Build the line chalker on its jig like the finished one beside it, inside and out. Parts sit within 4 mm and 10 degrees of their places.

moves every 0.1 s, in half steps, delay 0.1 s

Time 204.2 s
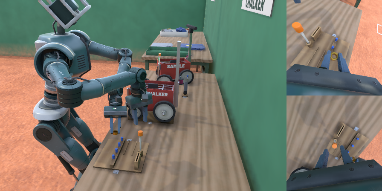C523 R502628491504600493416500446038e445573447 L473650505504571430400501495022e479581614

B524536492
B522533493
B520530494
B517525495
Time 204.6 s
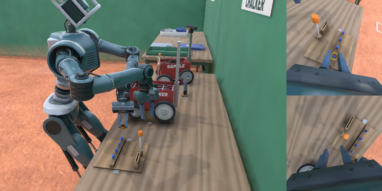C523 R508628502504600493415500448038e449573457 L480650516503571430400501497022e487581623

B514521495
B510516496
B507511498
hold
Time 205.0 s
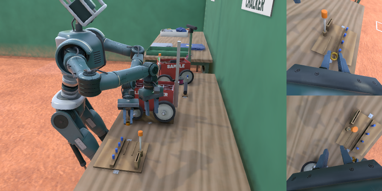C523 R513628510504600493414500449038e453573466 L485650525502571430400501498022e493581632

hold
hold
hold
hold
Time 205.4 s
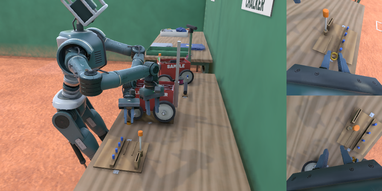C523 R513628511504600493414500449038e454573467 L485650526502571430400501498022e494581633

L503490510503494500500
L505476522507486502500
L509458539512476505500
L511442553518466509500
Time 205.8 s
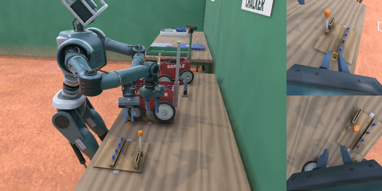C523 R513628511504600493414500449038e454573467 L486646529506573432400500492022e495579636

L514426566522456510500e512438527
L516420575525452511500
L516416581527450511500
L514416582529450512500
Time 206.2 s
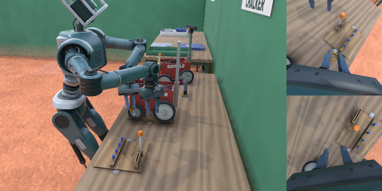C523 R513628511504600493414500449038e454573467 L489631543519583448408497461022e497566642

L513420583527450514500
L514428588526450515500
L513444593523450518500e495448541
L514462601520450520500e495462556
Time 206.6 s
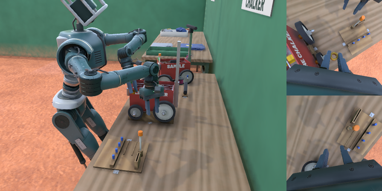C523 R513628511504600493414500449038e454573467 L492617558525592469425498434022e497556647

L513482609515450524500e494480570
L516494615513450525500
L515500621512448527500
L514502619512450527500
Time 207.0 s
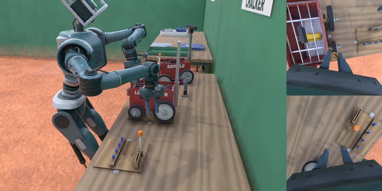C523 R513628511504600493414500449038e454573467 L495612580518598487453497412022e495551661

L513502617510450528500
L513502615509450526500
L513500612505450527500
L513500612499450527500
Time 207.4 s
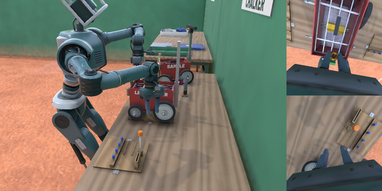C523 R514628511504600493414500449038e454573467 L497612604502600498488498401022e491553680

L513500612496450527500
L515500611493450526500
L515498608493450526500e432512584
L514500603493450526500
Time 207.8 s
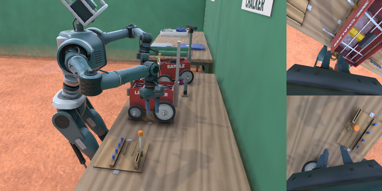C523 R514628511504600493414500449038e454573467 L500612627484598492525497403022e479557700

L513512593491450526500
L512532579488450526500
L511556553484452521500
L509578532483452517500
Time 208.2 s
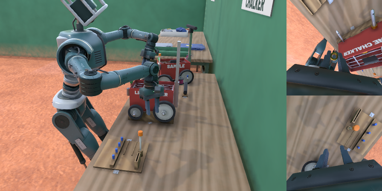C523 R513628511504600493414500449038e454573467 L502615647471593477558498419022e466562713

L507596518479450515500
L508604509478450514500
L507610505476450515500
L507608505478450514500
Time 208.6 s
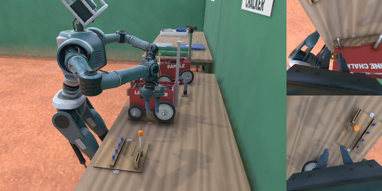C523 R513628511504600493414500449038e454573467 L504633652472584454583497444022e458571718

L508598506479454512500
L508584504482460510500e490530501
L506564498487470506500
L504540492493480504500
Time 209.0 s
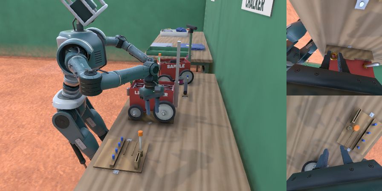C523 R513628511504600493414500449038e454573467 L505654653483574434597499475022e455579719

L501520492
L498504491498498501500
hold
L499498496
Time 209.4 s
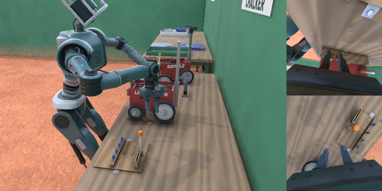C523 R514628511504600493414500449038e454573467 L505660651488571430599500483022e455582719

hold
hold
L500500500
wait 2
L499500498
L497498497
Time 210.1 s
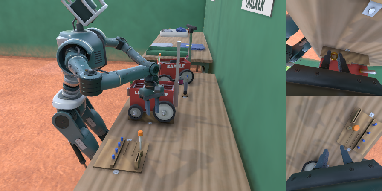C523 R514628511504600493414500449038e454573467 L505659651488571430599500483022e455582719

L495498494
L494498492
L494498490502500499500
L496498485
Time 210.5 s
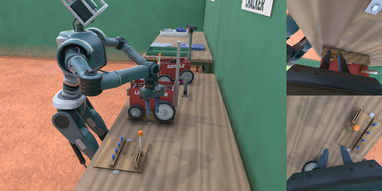C523 R514628511504600493414500449038e454573467 L504659650488571430599500483022e455582719

L496498480
L495500475
L493500467
L492500460
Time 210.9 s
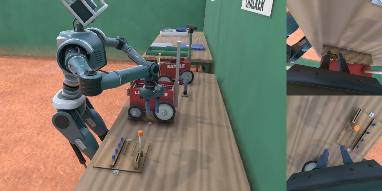C523 R514628511504600493414500449038e454573467 L503659646488571431599500483022e455581719

L491500452
L490500448
L489500447
L489500449
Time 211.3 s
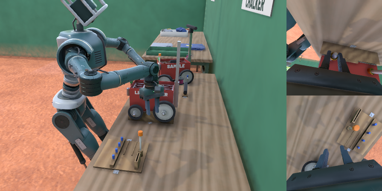C523 R514628511504600493414500449038e454573467 L502659636489571431599500483022e458582717

L491500458
L491500468
L493500480
L495500488
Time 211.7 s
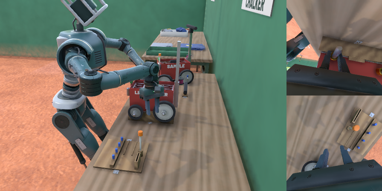C523 R514628511504600493414500449038e454573467 L500659628489571431599499484022e462583714

hold
hold
hold
hold
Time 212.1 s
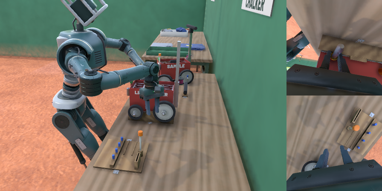C523 R514628511504600493414500449038e454573467 L500659626489571431599499484022e463584713

hold
hold
hold
hold
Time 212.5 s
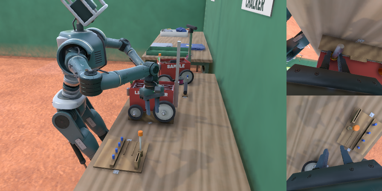C523 R514628511504600493414500449038e454573467 L500659626489571431599499483022e463584713

L497502503501502502516
hold
L501500502
hold
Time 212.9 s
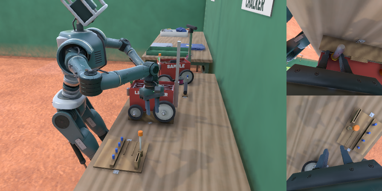C523 R513628511504600493414500449038e454573467 L499659626488572431598500483037e463584713

hold
hold
hold
hold
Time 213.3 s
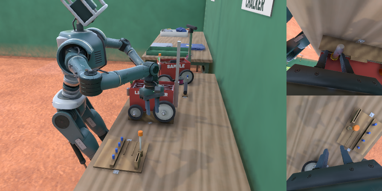C523 R514628511504600493414500449038e454573467 L500659626488572431598500483038e463584713

hold
hold
hold
hold
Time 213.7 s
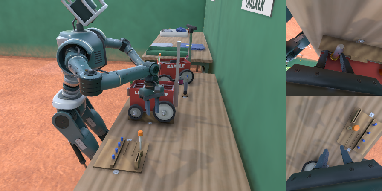C523 R514628511504600493414500449038e454573467 L500659626488572431598500483038e463584713

hold
hold
hold
hold
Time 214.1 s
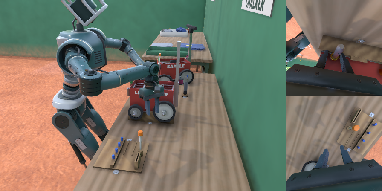C523 R514628511504600493414500449038e454573467 L500659626488572431598500483038e463584713

hold
hold
L500496503
L501490510
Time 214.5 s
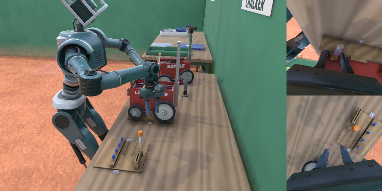C523 R514628511504600493414500449038e454573467 L500659626488572431598500483038e463584713

L502478521
L509468532
L521456540
L535448544
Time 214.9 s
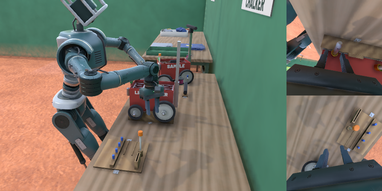C523 R514628511504600493414500449038e454573467 L501654631488572431598500483038e461581716

L549452542
L559456545504500499540
L551472554516500497540
L538482570532500494540
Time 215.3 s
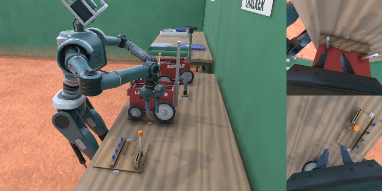C523 R514628511504600493414500449038e454573467 L511644641488573433599500483046e459577717

L512498589546500493540
L495504606556500489540
L485508615562500490539e471460519
L484506618566498489500
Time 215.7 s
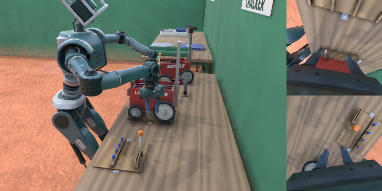C523 R513628511504600493414500449038e454573467 L512644663494594467599500483087e456569720

L484504618566498489500
L481504620566500489500
L481502620566500489500
L481502620566500489500
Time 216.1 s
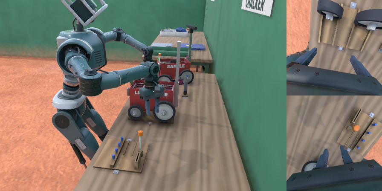C523 R514628511504600493414500449038e454573467 L510644685502600507599500483108e451566722

L483506614560500491500
L486514604549500493500
L488528588533500496500
L491538567519500497500e493506504
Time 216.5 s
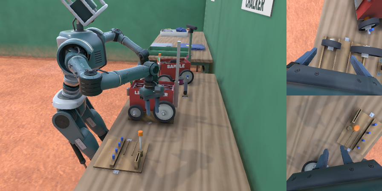C523 R514628511504600493414500449038e454573467 L506646707508589544599500483108e447567724

L496540545509500498500
L499536524
L499526508
L500516503
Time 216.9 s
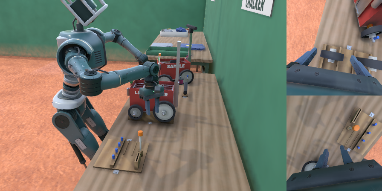C523 R514628511504600493414500449038e454573467 L505654716509587549599500483108e446569724

hold
L500504500
hold
hold
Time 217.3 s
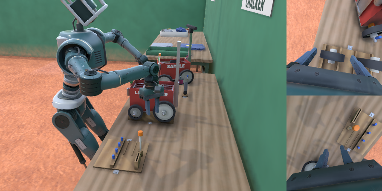C523 R514628511504600493414500449038e454573467 L505655716509587549599500483108e447569724

hold
L499504498
L499510498
L499522498
L499530498
